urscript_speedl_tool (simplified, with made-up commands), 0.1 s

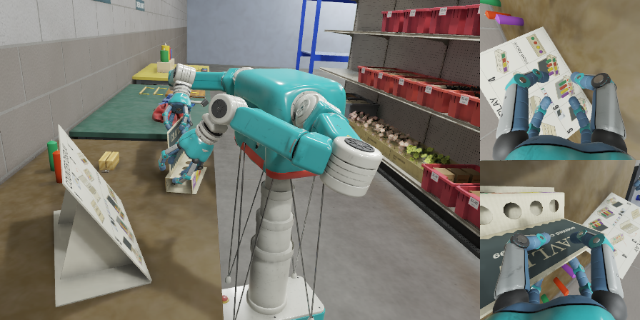R -200 340 1193, -4 78 -62, -75 -43 -49, 44, tips 0 -29 123, 29 0 123, 0 29 123, -29 0 123. L -145 341 829, -60 78 18, 73 44 52, 47, tips 0 30 123, 31 0 123, 0 -30 123, -30 0 123. Base. Camera 523, 2 35 94, 100 -5 0

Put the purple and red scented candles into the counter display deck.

right: speedl(in_tool([0.014, 0.013, -0.025, 0.00, 0.00, 0.00]), a=5)
right: rq_move(166)
right: set_thumb([0.000, 0.000, 0.000])
right: set_index([0.000, 0.000, 0.000])
right: set_middle([0.000, 0.000, 0.000])
right: set_ring([0.000, 0.000, 0.000])
left: speedl(in_tool([0.000, 0.000, 0.000, 0.00, 0.00, 0.00]), a=5)
left: rq_move(159)
left: set_thumb([0.000, 0.000, 0.000])
left: set_index([0.000, 0.000, 0.000])
left: set_middle([0.000, 0.000, 0.000])
left: set_ring([0.000, 0.000, 0.000])
set_base([0.000, 0.000, 0.00])
